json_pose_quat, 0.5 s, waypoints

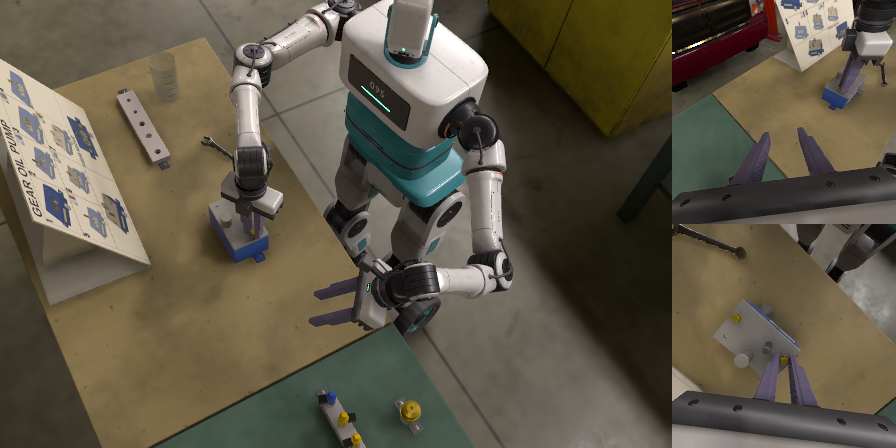R 540 32 1063, 1 0 -100, -39 92 0, 18. L 581 309 1154, 45 -54 -71, -77 -64 0, 50. Base. Camera 1066 788 2564, -39 -37 -85, -75 65 6
{"right": {"position": [0.540, 0.032, 1.063], "rotation": [0.004, -0.198, 0.980, -0.001], "gripper": 0.018}, "left": {"position": [0.581, 0.309, 1.154], "rotation": [0.162, 0.837, -0.392, 0.345], "gripper": 0.050}, "base": [0.000, 0.000, 0.000]}

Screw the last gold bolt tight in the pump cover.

{"right": {"position": [0.540, 0.033, 1.064], "rotation": [0.004, -0.200, 0.980, -0.001], "gripper": 0.000}}
